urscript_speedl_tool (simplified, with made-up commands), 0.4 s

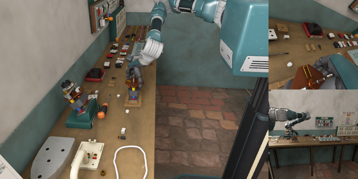R 2 475 880, 0 100 0, -57 0 82, 82, tips 15 0 125, 21 96 126, 4 97 125, -13 93 121, -28 94 107. Base. Camera 1375, 0 51 86, 100 0 0

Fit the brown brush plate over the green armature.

speedl(in_tool([0.002, -0.001, 0.008, 0.00, 0.00, 0.00]), a=5)
rq_move(77)
set_thumb([0.000, 0.000, 0.000])
set_index([0.000, 0.000, 0.000])
set_middle([0.000, 0.000, 0.000])
set_ring([0.000, 0.000, 0.000])
set_little([0.000, 0.000, 0.000])
set_base([0.000, 0.000, 0.000])
